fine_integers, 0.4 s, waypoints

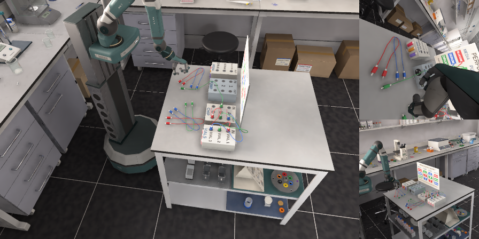R 460 96 141, 20 -29 -94, 76 65 -4, 17, tips 17 25 106, 17 69 108, 6 43 74. Base. Camera 1009 -1028 1173, -30 58 -76, 91 41 -5
46048,9580,14133,11755,25656,-2665,1663,1671,2476,10586,1718,6938,10755,604,4339,7413,0,0,0

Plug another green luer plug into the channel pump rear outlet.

45493,11197,3331,13212,25632,-1726,1673,1671,2458,10586,1720,6942,10750,600,4344,7357,-12,0,3
